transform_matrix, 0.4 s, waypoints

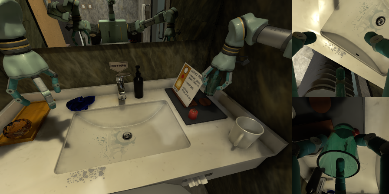R 578 -419 197, 13 5 -99, -77 64 -7, 50, tips 0 -32 146, 29 17 146, -28 16 146. L 498 248 253, 0 0 -100, 94 -33 0, 88, tips 0 52 147, 45 -26 147, -45 -26 147. Base. Head -10 36. Camera 112 -16 503, 79 -14 -59, -17 -98 0
right matrix: -0.627 -0.768 0.127 0.578 -0.770 0.636 0.049 -0.419 -0.119 -0.067 -0.991 0.197; gripper: 0.050; thumb: 0.000 -0.032 0.146; index: 0.029 0.017 0.146; middle: -0.028 0.016 0.146
left matrix: 0.331 0.944 -0.003 0.498 0.944 -0.331 -0.003 0.248 -0.004 -0.002 -1.000 0.253; gripper: 0.088; thumb: 0.000 0.052 0.147; index: 0.045 -0.026 0.147; middle: -0.045 -0.026 0.147
base: 0.000 0.000 0.000
head: -0.174 0.628

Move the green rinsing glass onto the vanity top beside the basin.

right matrix: -0.628 -0.768 0.126 0.594 -0.770 0.637 0.049 -0.380 -0.117 -0.066 -0.991 0.282; gripper: 0.035; thumb: 0.000 -0.022 0.143; index: 0.017 0.007 0.141; middle: -0.016 0.010 0.142
left matrix: 0.331 0.944 -0.003 0.499 0.944 -0.331 -0.003 0.248 -0.004 -0.002 -1.000 0.253; middle: -0.046 -0.026 0.147
base: 0.000 0.000 -0.001
